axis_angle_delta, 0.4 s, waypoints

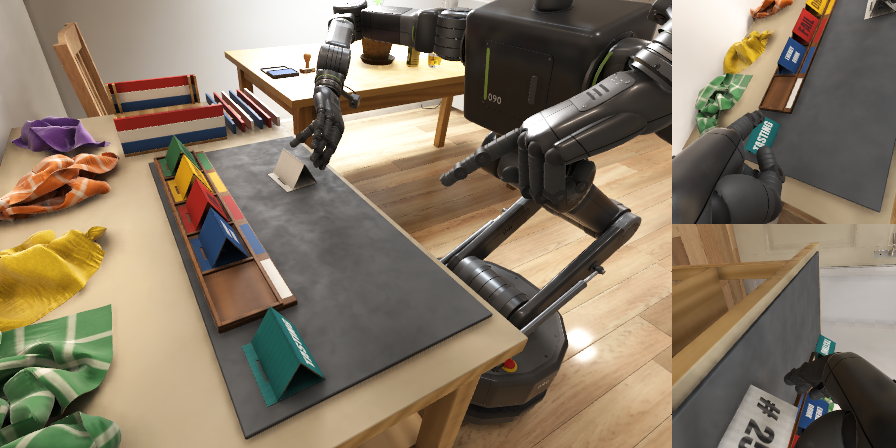R 487 -186 799, 72 5 -70, -8 100 -1, 96, tips 15 -11 123, 21 105 124, 4 106 126, -13 107 122, -28 104 102. L 463 329 949, -6 6 -100, -76 64 9, 0, tips 26 -83 87, 27 -144 97, 5 -40 64, -10 -38 58, -21 -38 54. Base. Camera 812 517 1162, -40 -71 -58, -88 48 2

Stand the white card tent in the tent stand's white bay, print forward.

right position: 2.5 0.2 -2.3; rotation: -0.21 -0.98 0.03 0.1; thumb: 0.0 -0.1 0.0; index: 0.0 0.0 0.0; middle: 0.0 0.1 0.0; ring: 0.0 0.0 0.0; little: 0.0 0.1 0.0
left position: 0.1 0.0 -0.1; thumb: 0.0 0.0 0.0; index: 0.0 0.0 0.0; middle: 0.0 0.0 0.0; ring: 0.0 0.1 0.1; little: 0.0 0.0 0.0
base: 0.0 0.0 0.0
